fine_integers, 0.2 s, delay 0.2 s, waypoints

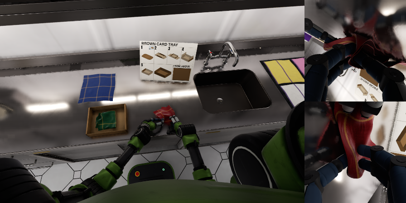R 421 -198 38, 81 15 -57, 56 14 82, 6, tips 0 -12 145, 12 11 146, -12 11 146. L 427 -121 37, 35 -79 -50, 71 57 -40, 0, tips 0 6 147, 12 -6 148, -12 -7 147. Base. Camera 96 -10 928, 48 -7 -88, -15 -99 0
42148,-19752,3761,14762,18314,9268,608,0,-1208,14453,1152,1116,14583,-1151,1103,14586,42696,-12063,3652,7372,21290,-9489,0,0,562,14703,1151,-608,14848,-1152,-686,14733,0,0,0

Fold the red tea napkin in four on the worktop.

42214,-19717,3834,14746,18292,9313,2406,0,-2154,14595,1151,2009,14677,-1151,2002,14643,42742,-12020,3766,7254,21327,-9520,0,0,-603,14148,1152,464,14370,-1151,100,14388,-1,5,0
